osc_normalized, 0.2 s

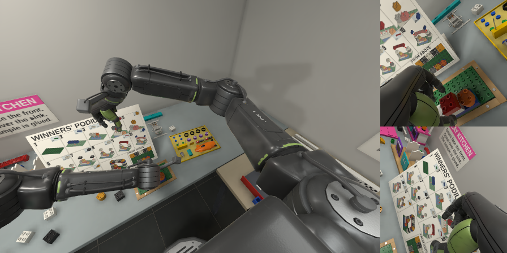R 539 22 1091, 0 -1 -100, 76 65 0, 27, tips 15 17 124, 14 76 125, 7 43 74, -10 40 66, -21 39 60. L 426 -46 852, -1 -1 -100, -100 -3 1, 29, tips 15 -16 124, 15 -76 125, 7 -44 69, -10 -41 59, -22 -39 54. Base. Camera 96 -42 1440, 62 -36 -70, -50 -87 0

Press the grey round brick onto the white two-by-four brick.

[-0.001, -0.004, 0.000, 0.000, 0.000, 0.000, 0.43, 0.000, 0.000, 0.000, 0.000, 0.000, 0.000, 0.000, 0.000, 0.000, 0.000, 0.000, 0.000, 0.000, 0.000, 0.000, -0.002, 0.106, 0.169, 0.001, -0.001, -0.027, 0.43, 0.000, -0.008, 0.000, 0.000, 0.000, 0.000, 0.000, 0.000, 0.012, 0.001, 0.003, 0.021, 0.002, 0.000, 0.016, 0.000, 0.000, 0.000]
